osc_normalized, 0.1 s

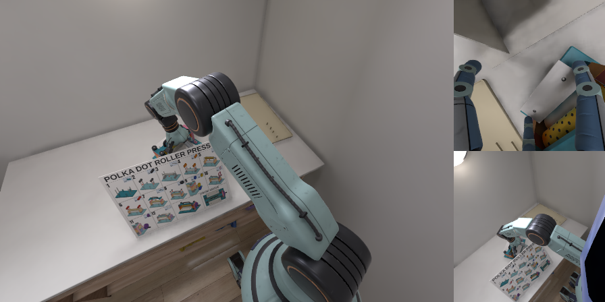R 532 140 75, -22 -16 -96, 85 46 -27, 142, tips 0 -89 142, 73 41 147, -70 38 149. Base. Head -26 54. Camera 37 178 732, 52 -25 -81, -44 -90 0

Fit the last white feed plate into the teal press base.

[0.000, 0.000, 0.000, 0.000, 0.000, 0.000, -0.93, 0.000, 0.000, 0.000, 0.000, 0.000, 0.000, 0.000, 0.000, 0.000, 0.000, 0.000, 0.000, 0.000, 0.000]
